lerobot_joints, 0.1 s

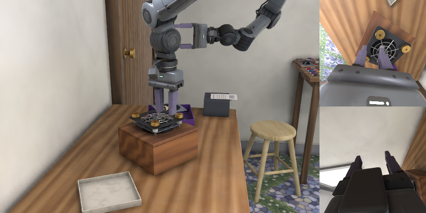R joints 20 43 -75 116 51 -18 117, 505 -100 345, 95 33 0, 0 0 -100, 70. L joints 72 53 -99 96 -67 -13 23, 446 315 179, 0 0 -100, 95 -31 0, 35. Torso joints 608. Base. Camera 219 1211 508, 25 -91 -33, -97 -26 -2
{"right_j1.pos": 19.7, "right_j2.pos": 43.1, "right_j3.pos": -74.5, "right_j4.pos": 115.8, "right_j5.pos": 50.6, "right_j6.pos": -17.6, "right_j7.pos": 117.1, "right_grip.pos": 74, "left_j1.pos": 72.4, "left_j2.pos": 52.7, "left_j3.pos": -99.5, "left_j4.pos": 95.7, "left_j5.pos": -67.3, "left_j6.pos": -12.6, "left_j7.pos": 23.1, "left_grip.pos": 37, "t1.pos": 608.4, "forward.pos": 0.0, "left.pos": 0.0, "turn_left.pos": 0.0}

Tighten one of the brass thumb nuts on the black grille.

{"right_j1.pos": 19.7, "right_j2.pos": 43.1, "right_j3.pos": -74.5, "right_j4.pos": 115.8, "right_j5.pos": 50.6, "right_j6.pos": -17.7, "right_j7.pos": 117.1, "right_grip.pos": 74, "left_j1.pos": 70.3, "left_j2.pos": 52.8, "left_j3.pos": -96.3, "left_j4.pos": 94.4, "left_j5.pos": -68.7, "left_j6.pos": -13.3, "left_j7.pos": 46.8, "left_grip.pos": 37, "t1.pos": 608.1, "forward.pos": 0.0, "left.pos": 0.0, "turn_left.pos": 0.0}
